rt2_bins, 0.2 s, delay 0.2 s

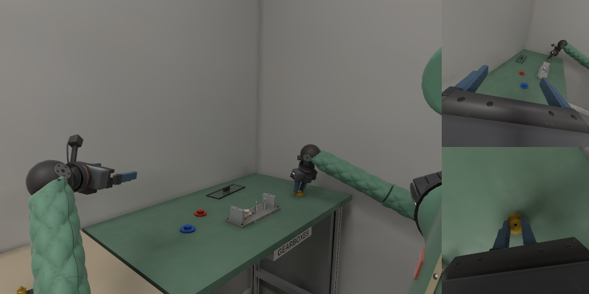R 518 -865 25, 26 -27 -93, -71 -70 0, 23. L 880 -59 284, 10 -98 -16, -99 -8 -12, 110. Base. Camera 272 560 502, 41 -89 -18, -91 -42 -1

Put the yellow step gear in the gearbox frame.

0 134 147 147 128 128 142 255 128 128 128 128 128 128 0 128 128 128
